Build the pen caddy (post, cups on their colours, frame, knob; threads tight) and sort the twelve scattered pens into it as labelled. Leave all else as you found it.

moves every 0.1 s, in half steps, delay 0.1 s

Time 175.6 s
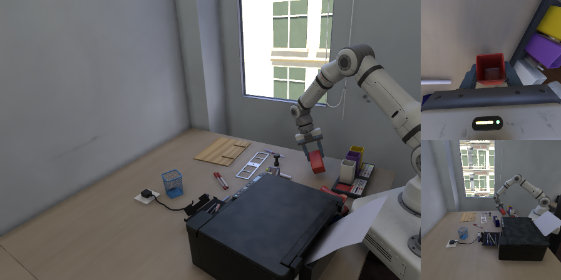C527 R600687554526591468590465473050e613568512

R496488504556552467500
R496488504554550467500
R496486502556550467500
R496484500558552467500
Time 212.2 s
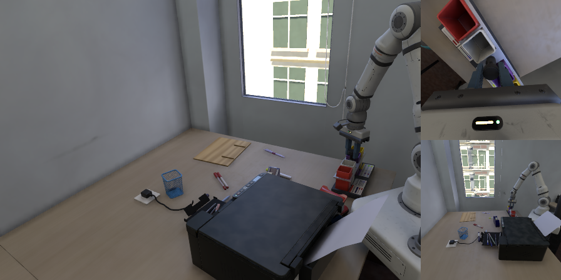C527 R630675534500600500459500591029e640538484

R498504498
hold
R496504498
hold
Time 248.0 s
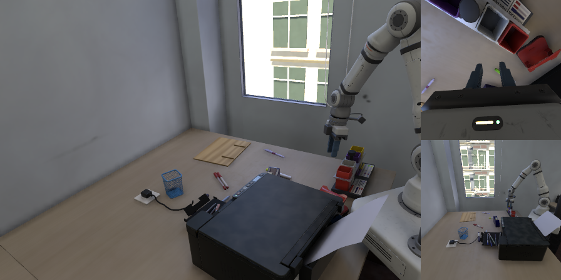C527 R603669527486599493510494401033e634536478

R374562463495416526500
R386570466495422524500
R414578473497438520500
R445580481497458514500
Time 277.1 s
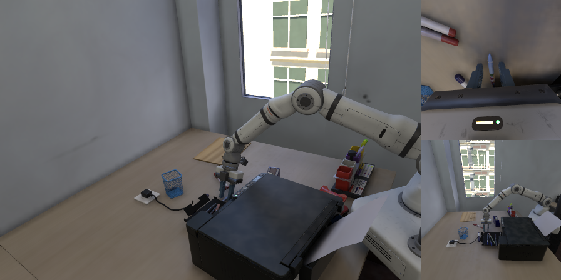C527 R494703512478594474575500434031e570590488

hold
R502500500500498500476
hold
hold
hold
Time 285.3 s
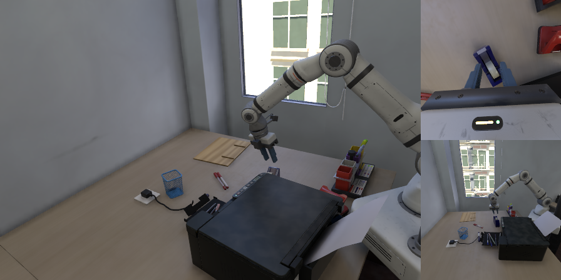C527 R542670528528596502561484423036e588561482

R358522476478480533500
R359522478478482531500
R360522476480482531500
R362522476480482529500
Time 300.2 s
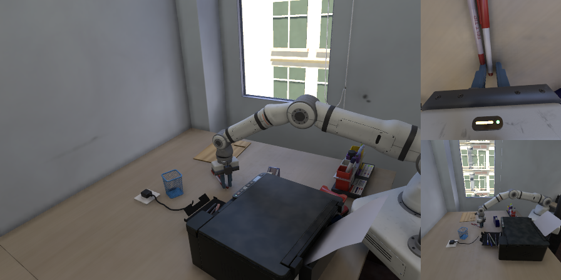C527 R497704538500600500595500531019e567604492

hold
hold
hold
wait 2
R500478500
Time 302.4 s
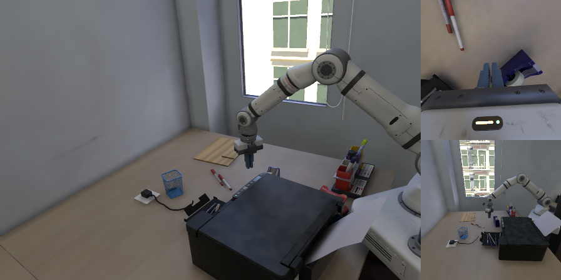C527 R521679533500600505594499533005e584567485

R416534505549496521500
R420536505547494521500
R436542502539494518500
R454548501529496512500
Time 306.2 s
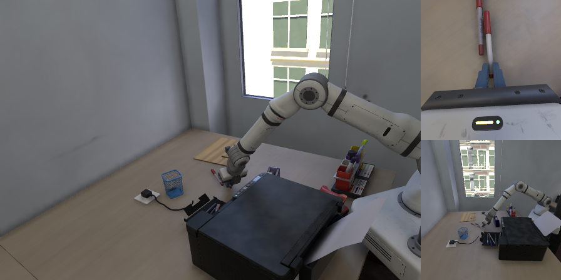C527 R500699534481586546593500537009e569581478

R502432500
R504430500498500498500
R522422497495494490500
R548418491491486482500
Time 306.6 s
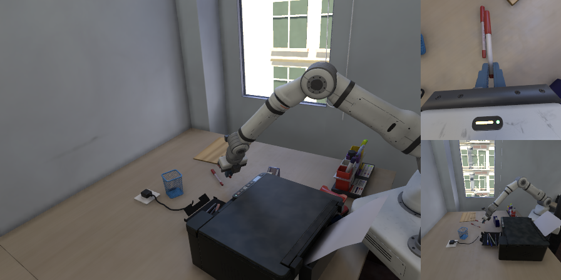C527 R500686534481587546593500538009e573573476

R583424485487478475500
R611436480482474469500
R627448477480470463500
R635452474478466459500
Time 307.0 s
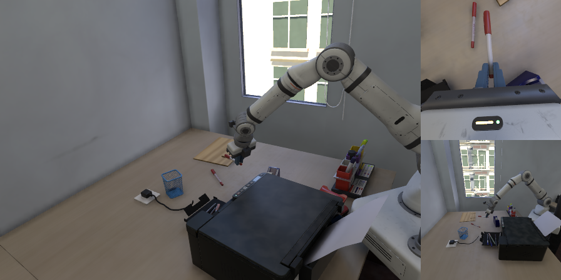C527 R515670532490592537586490550009e585559474

R639456476476464457500
R639456476473462455500
R639456476473460453500
R639456476475460451500
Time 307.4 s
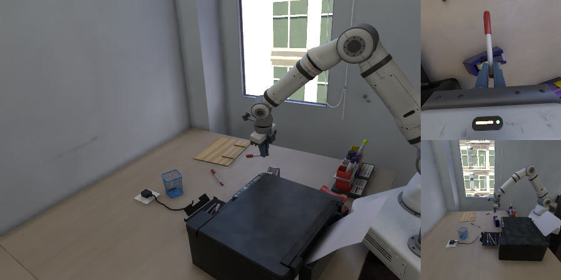C527 R542661526509597521566479572009e598548473

R641454478475460451500
R641452480473460451500
R641452480473460451500
R641450480475462453500
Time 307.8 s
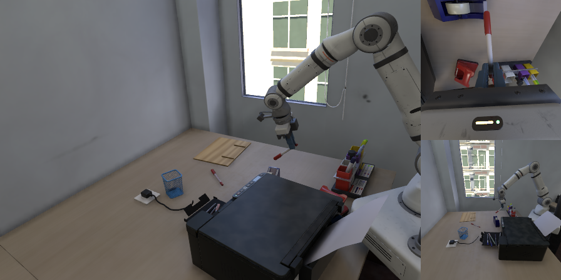C527 R569652522535593510535477591009e608541470

R641450482477462455500
R641450484480464457500
R639456484480468459500
R633466482482472463500
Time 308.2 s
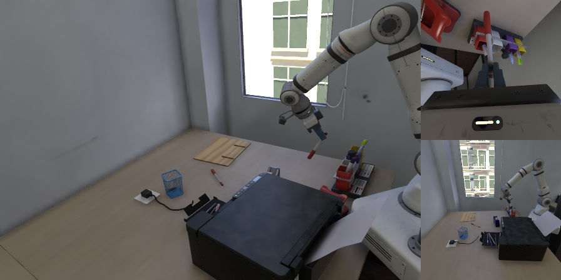C527 R597642518559580508504487599009e618536466

R607498486486476471500
R574530492491482478500
R534546496495490488500
R510542499
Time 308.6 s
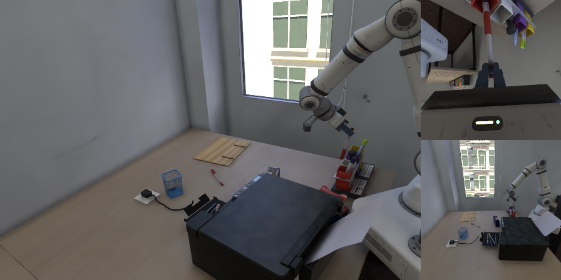C527 R619640514572568511486499599009e623533463

R500524500
hold
hold
hold
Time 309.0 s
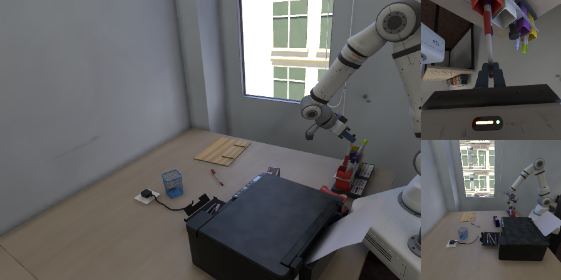C527 R620646514573567511484500599009e620535466

R498522500
R496544500
R496558500
R496558500
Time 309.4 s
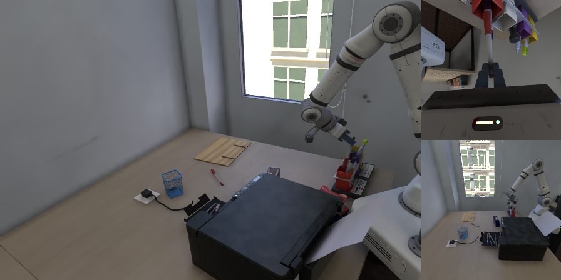C527 R620650514573567511485500599009e618537469

R496560500
R494560500
R494550500
R496538500500500500511
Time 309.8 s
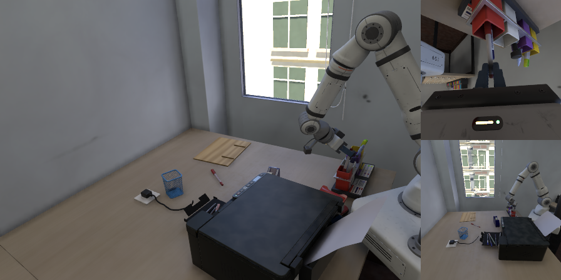C527 R619662514574567511485500599009e610542476

R500520500
R500508500
hold
hold
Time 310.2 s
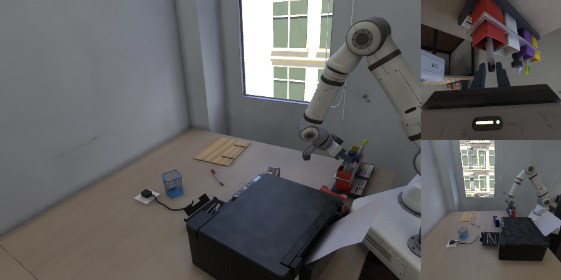C527 R619668514574567511485500599020e606545478

hold
R486482497
R470464496500500500510
R450452497502504506500
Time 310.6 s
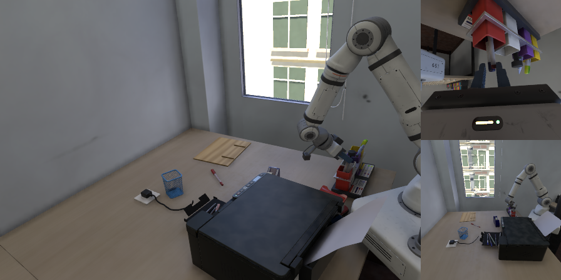C527 R618667514574567511485500599020e607545478

R436456500507510512500
R406472507511518519500
R379494517516524527500
R361516528518530535500
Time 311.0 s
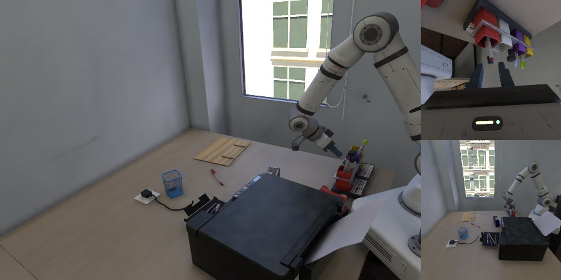C527 R605658514569572510491495599030e608542473

R362528534520534539500
R362534534522536543500
R360536534525538545500
R358536536527540547500
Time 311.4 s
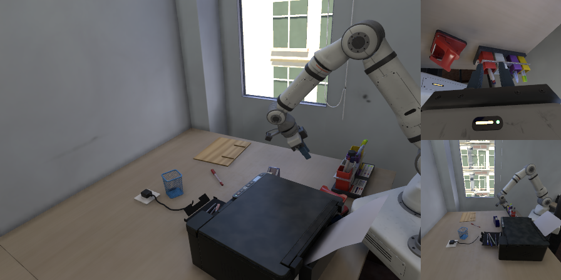C527 R577663521551586507517482597030e600547476

R358536538527542549500
R358534540527542551500
R358532540527542551500
R360532540527540549500
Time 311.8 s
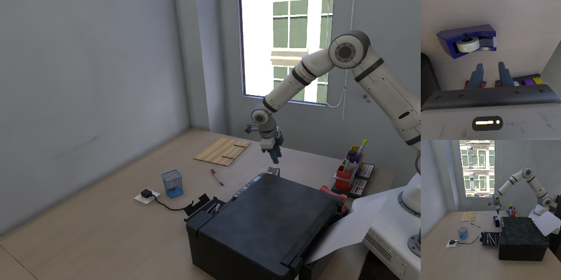C527 R548670528524596514550476583030e593554478

R360532540527540549500
R360532540525538547500
R360532542525536545500
R364540542522534541500
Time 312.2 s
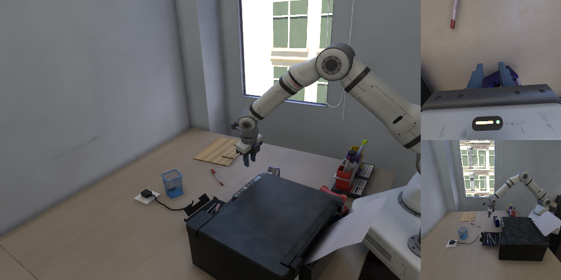C527 R520676536499596528577483561030e584563480

R374548537520530537500
R405562527516524529500
R437570520511516521500
R471564512507510514500
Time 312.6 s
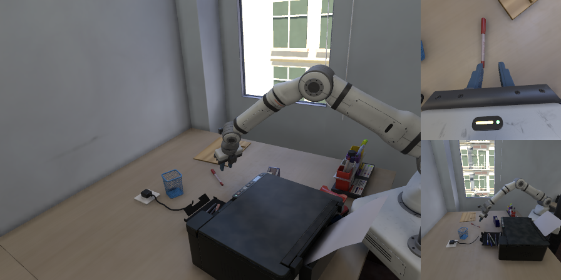C527 R496685543484589543591496542030e572579481

R490548505
R500526500502500502500
hold
hold
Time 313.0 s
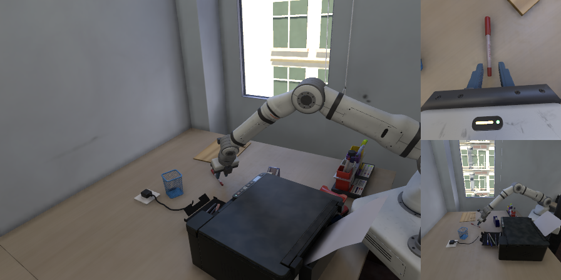C527 R492695545481587546593500537030e568587482

hold
R496512500500504500500
R492526500500508500500
R492534500
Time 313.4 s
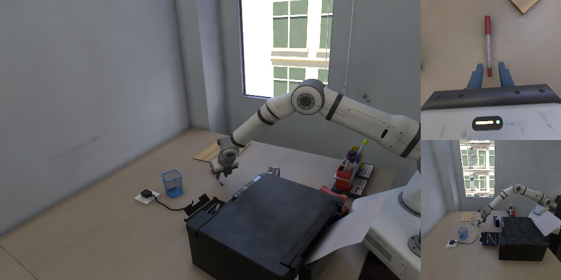C527 R491697545482587546593500536030e567588482

R496530500
R500522500
R500518500
R500510500
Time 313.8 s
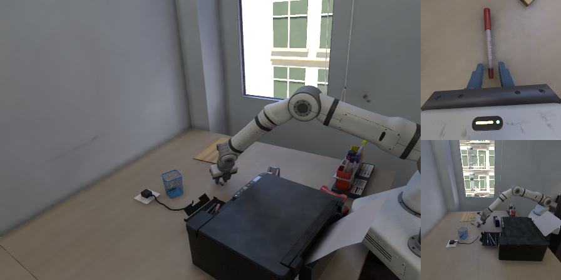C527 R491703545483587547594500535030e565593483

hold
hold
R500500500500502500477
hold
R500500500500500500500
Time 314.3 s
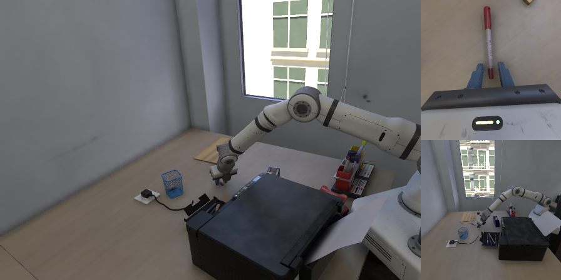C527 R491703545483587547594500534030e565594483

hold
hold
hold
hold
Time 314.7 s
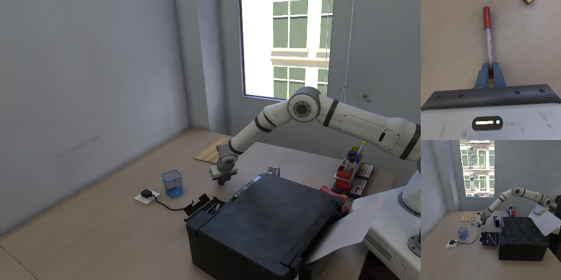C527 R491703545483587547594500534009e565594483

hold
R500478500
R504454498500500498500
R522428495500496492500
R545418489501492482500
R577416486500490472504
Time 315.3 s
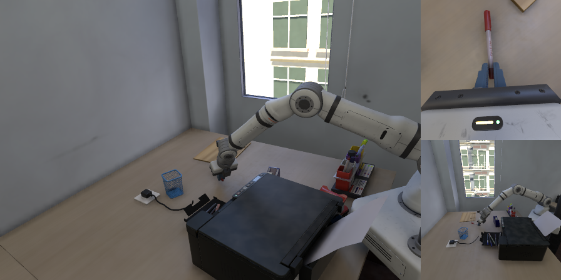C527 R492696544484587547594498535010e567588482

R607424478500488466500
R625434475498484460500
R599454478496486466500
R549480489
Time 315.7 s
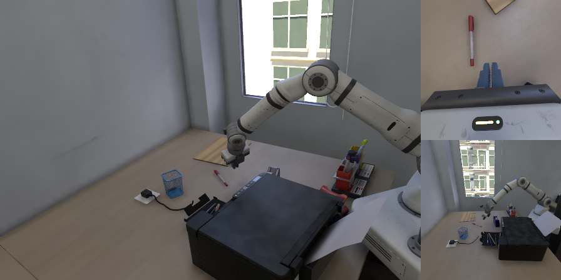C527 R511680541499589546587479544004e576570478

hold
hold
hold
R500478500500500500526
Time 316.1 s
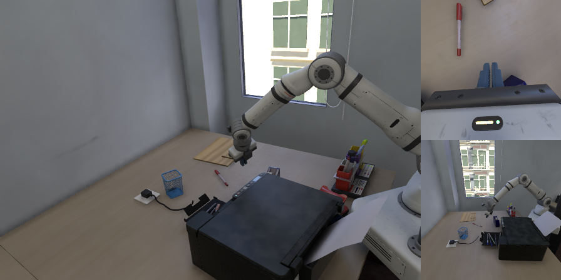C527 R517677539504589545584472546004e579567477

R494464500498500502500
R466480506495504510500
R436518510489510517500
R413558515483516525500
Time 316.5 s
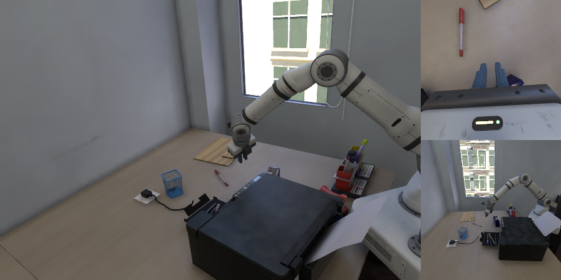C527 R515673540502590543585476546021e579566477

R411576515482516529500
R433580512485514525500
R456574506491508519500
R478558501495504510500
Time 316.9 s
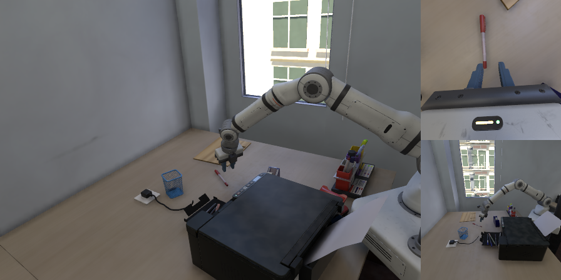C527 R499686542491594533592495538030e572581483

R492540500
R498520500
hold
hold
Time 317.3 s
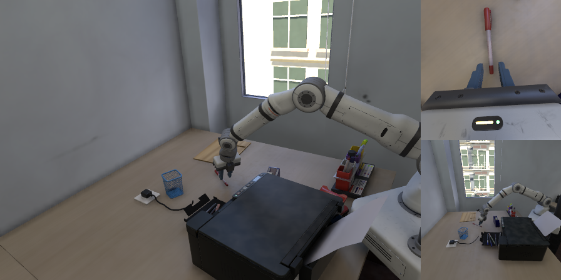C527 R496696543488594531593500537030e569587485

hold
R500500500
R500508502
R500520502502500500500
R498530502
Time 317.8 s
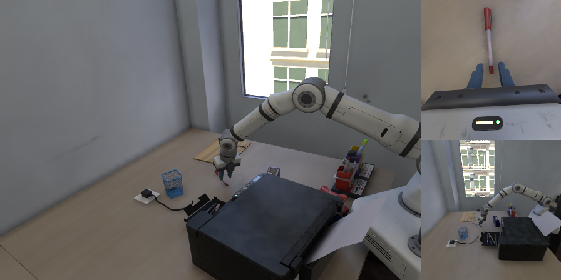C527 R496696543487594531593500537030e569588485

R498532500
R500528500
R500520502
R500514500
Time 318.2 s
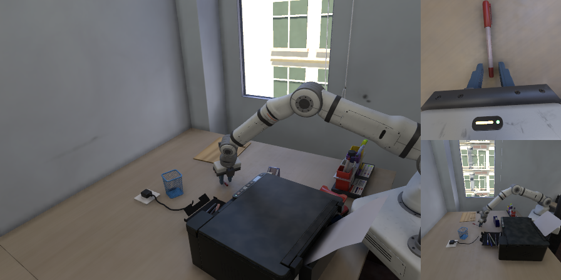C527 R496702543488594532593500537030e568592486

R500506500500502500500
hold
hold
R500502500500500500476
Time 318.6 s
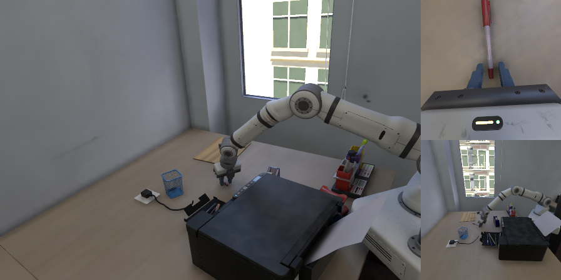C527 R496704543488594532593500536030e567593486

hold
hold
hold
hold
hold
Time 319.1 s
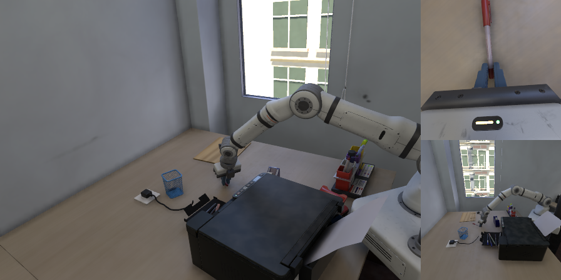C527 R496704543488594532593500536010e567593486

hold
hold
hold
hold
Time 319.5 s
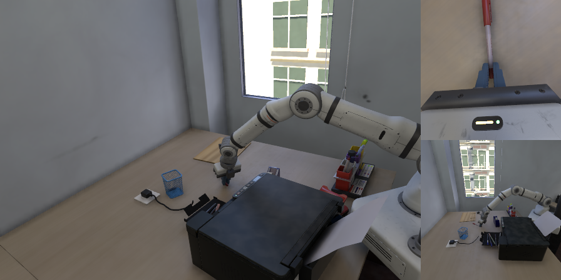C527 R496704543488594532593500536009e567593486

R500480500
R504456500
R518428497
R540418492
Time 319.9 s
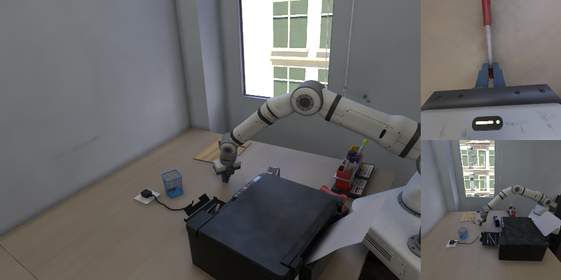C527 R496698543488594532593500536009e568590486

R569416484
R595424479
R615434475500498496500
R621442475500494492500
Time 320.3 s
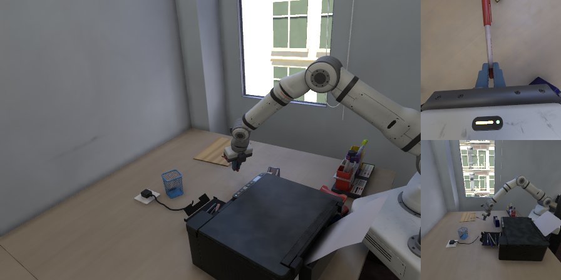C527 R511682540487594533593500536009e578571482

R627446473499482474500
R631446473497470456500
R633446472493458440500
R635446472488454433500
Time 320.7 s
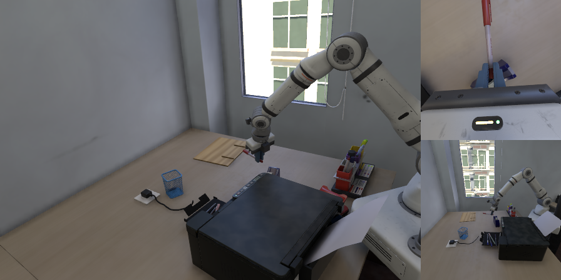C527 R537671534502595531585482550009e592554477

R635446472482450429500
R633444472478448427500
R631444473470448426500
R631442473464452426500
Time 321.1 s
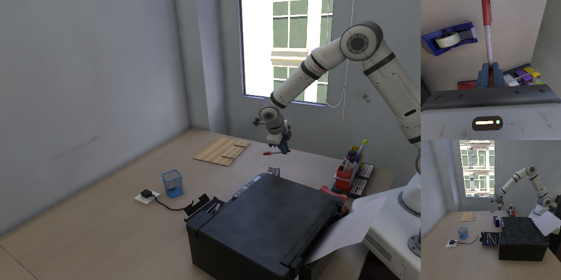C527 R563660528537589526547459578009e599547473

R631440473458456428500
R633438472454458433500
R631436471452464439500
R631436471455470444500
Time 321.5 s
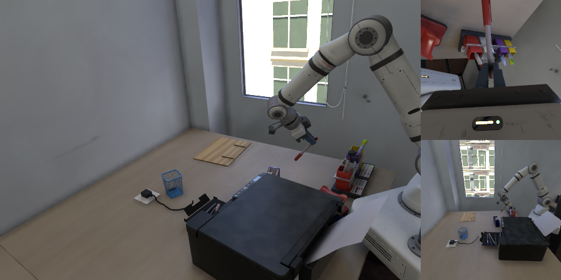C527 R590648523568571518502474596009e604543471

R629442473463478454500
R625456473472486468500
R601492476485494483500
R569528482494498492500
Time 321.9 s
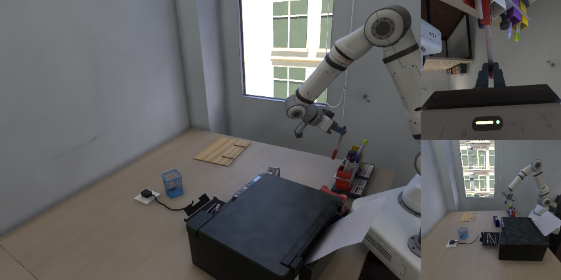C527 R615638517583554514484499599009e613538468

R532544492
R508540498
R500524498
hold
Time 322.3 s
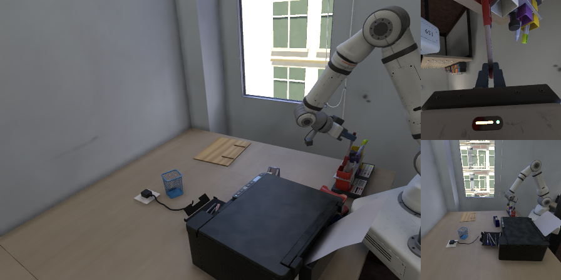C527 R621645515584553513484500599009e614539470

R500500500
hold
hold
R498520500
R496540500
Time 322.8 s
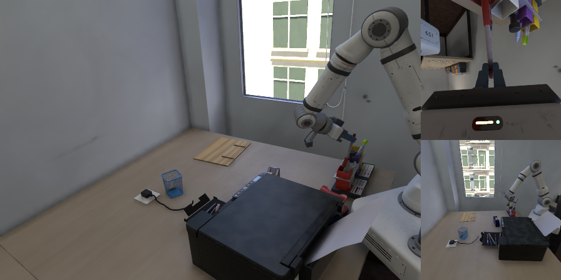C527 R621646515584553513484500599009e613539471

R494556500
R494558500
R496560498
R496558498
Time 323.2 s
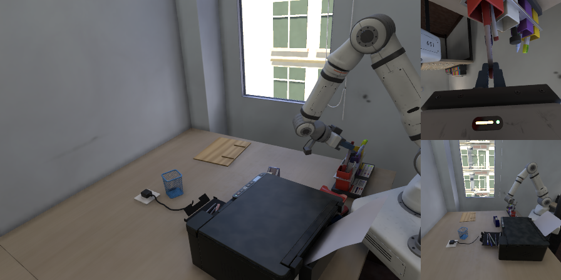C527 R620656515584553513484500599009e607544476

R496550500
R496542502500498502511
R496520500
R498506498502500502500
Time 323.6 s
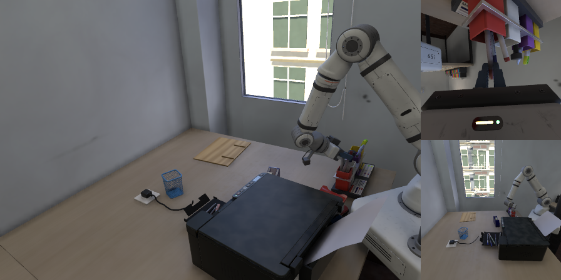C527 R620666515584552514484501599009e600550481

hold
hold
hold
hold
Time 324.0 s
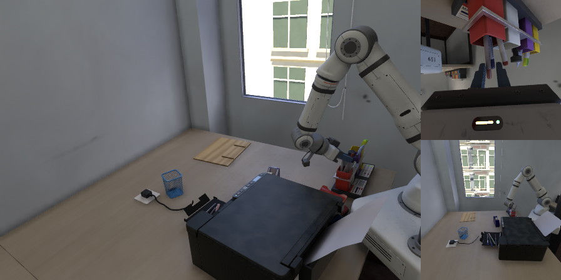C527 R619667515584553514484500599021e599551481

hold
R488482499
R472464496
R455450491498498502500
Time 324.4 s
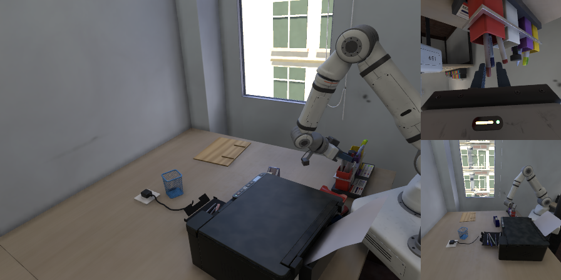C527 R618665515584553514484500599021e600550480

R441446485496494504500
R417446477494490508500
R392452466493486512500
R377464459491484515500
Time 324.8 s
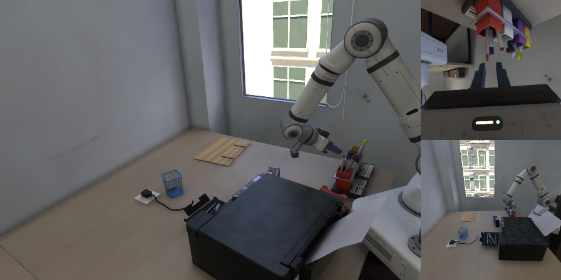C527 R604654511581557517479502598021e602545472

R373476455489482517500
R371484453489482519500
R369486453489480519500
R367490453487478519500
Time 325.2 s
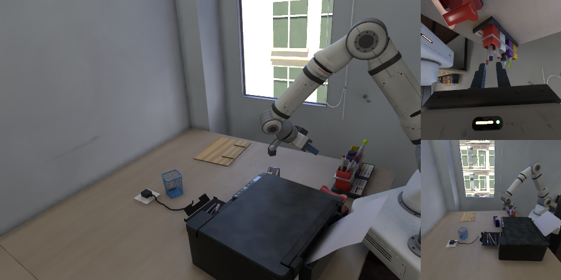C527 R578649502571567522466505594021e598544463

R367496453487478521500
R367500453487476521500
R367502451487476523500
R367504451485476523500
